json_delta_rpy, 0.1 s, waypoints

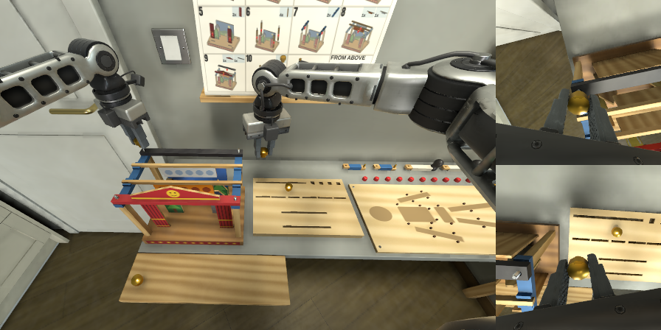R 515 -104 217, 0 0 -100, 15 -99 0, 26. L 556 236 257, 0 0 -100, -56 -83 0, 26. Base. Head -7 47. Camera 119 -10 595, 68 -8 -73, -12 -99 0

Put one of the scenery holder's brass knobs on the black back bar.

{"right": {"position": {"x": 2.5, "y": 60.0, "z": 50.9}, "rotation": {"roll": -0.3, "pitch": 0.1, "yaw": 27.5}, "grip": 0.17}, "left": {"position": {"x": -0.1, "y": 0.0, "z": 0.6}, "rotation": {"roll": 0.2, "pitch": 0.1, "yaw": -0.5}, "grip": 0.17}, "base": {"forward": 0.6, "left": 0.1, "turn_left": 0.0}, "head": {"pan": -0.7, "tilt": 0.0}}
